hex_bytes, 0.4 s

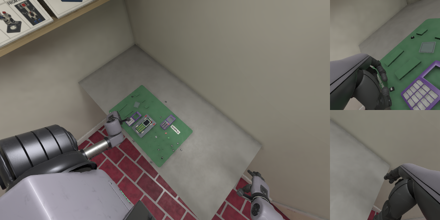R 416 758 -90, 0 100 0, 70 0 71, 96, tips 15 -12 123, 26 105 124, 5 106 125, -16 106 122, -40 102 103. L -311 853 277, 4 100 3, 57 0 -82, 4, tips 15 -33 109, 22 -60 110, 5 -44 74, -11 -40 66, -27 -38 59. Base. Head 45 68. Camera 889, 0 92 38, 100 0 0

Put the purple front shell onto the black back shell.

80080080080080080000080080080080080080080080080080080080080080080082C81074E7FB801864D98805878806813791801800800800800800800800800800800800800800800
